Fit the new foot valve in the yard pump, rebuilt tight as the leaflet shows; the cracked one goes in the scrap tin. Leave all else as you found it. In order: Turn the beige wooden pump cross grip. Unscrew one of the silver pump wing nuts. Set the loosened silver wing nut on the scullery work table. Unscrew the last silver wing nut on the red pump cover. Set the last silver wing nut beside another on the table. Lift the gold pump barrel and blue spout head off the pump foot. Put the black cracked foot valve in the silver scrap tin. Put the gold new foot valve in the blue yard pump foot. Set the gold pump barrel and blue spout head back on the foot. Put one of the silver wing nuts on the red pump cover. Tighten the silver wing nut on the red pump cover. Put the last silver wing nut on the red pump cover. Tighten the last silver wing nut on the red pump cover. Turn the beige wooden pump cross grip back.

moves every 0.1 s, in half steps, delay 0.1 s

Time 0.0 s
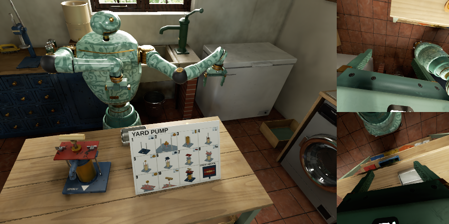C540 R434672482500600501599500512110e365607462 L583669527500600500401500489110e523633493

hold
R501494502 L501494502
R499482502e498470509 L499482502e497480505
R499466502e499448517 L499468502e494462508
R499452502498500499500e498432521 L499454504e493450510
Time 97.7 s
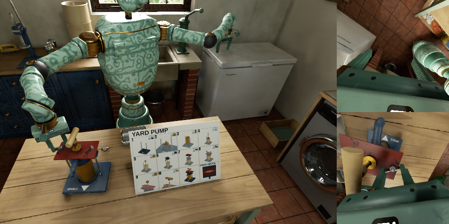C540 R397658376500600499414500449039e360605439 L610639607500600500419499441110e568601551

R499500498501576498500
R499498498501550498500
R499500498501520498513
hold
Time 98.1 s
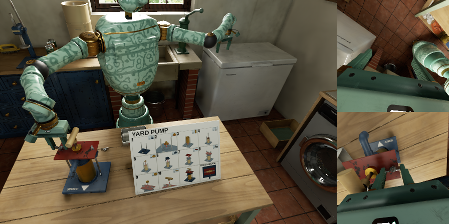C540 R397658376499600500400499497039e360604439 L610639607500600500419499441110e568601551

hold
hold
hold
hold
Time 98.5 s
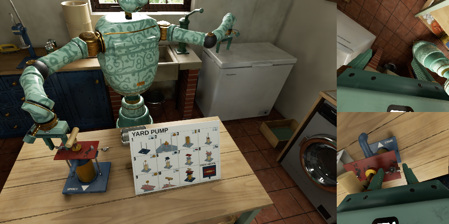C540 R397658376500600500400500497052e360604439 L610639607500600500419500441110e568601551

hold
R498490521
R494484537
R482486532
R476494509
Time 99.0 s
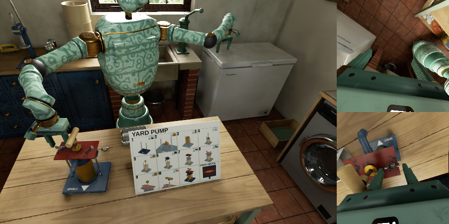C540 R396656381500600500400500497052e355603441 L610639607500600500419500441110e568601551

R486500481500498500500
R501502462500494500500
R502500451500492500500
R492500450500492500500
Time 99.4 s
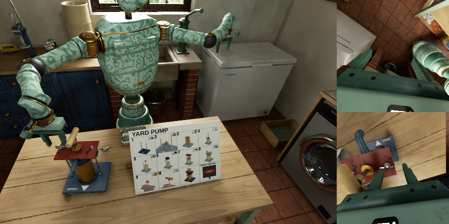C540 R394656376501600500400501494051e360604439 L610639607500600500419500441110e568601551

R478500461498494501500
R466500477498494501500
R459500495498492501500
R458500512499492502500
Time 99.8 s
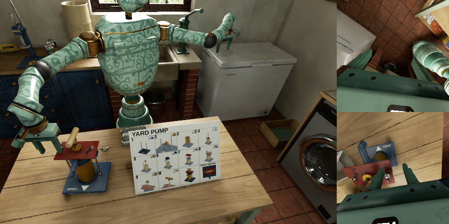C540 R390656369501600500401501489052e363604437 L610639607500600500419499441110e568601551

R467500530499494502500
R479500544498494501500
R496500549500492500500
R510498547502492499500
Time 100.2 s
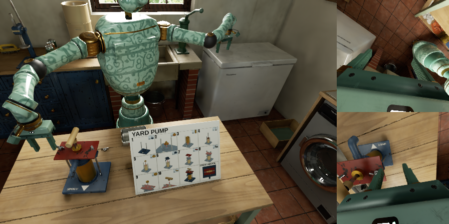C540 R385656374500600499401500485052e356604441 L610639606500600500419500441110e568601551

R528498531502492499500
R537500514502492499500e505492496
R542500494502492499500e526498482
R539500476500492500500
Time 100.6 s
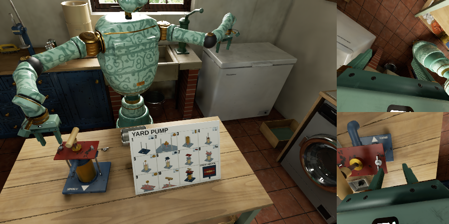C540 R390656380500600500402500479051e354602442 L610639607500600500419500441110e568601551

R528500461500492500500
R517500451500492500500
R500500450499492498500
R484500459498494499500
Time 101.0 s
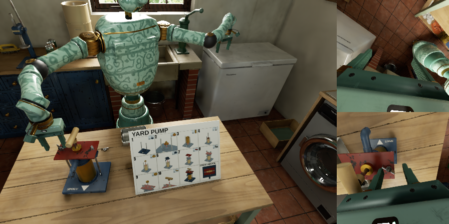C540 R395656372500600500404500473052e364604437 L610639607500600500419500441110e568601551

R467498474498494501500
R458500492498492501500
R458500512498492501500
R462500528500494500500
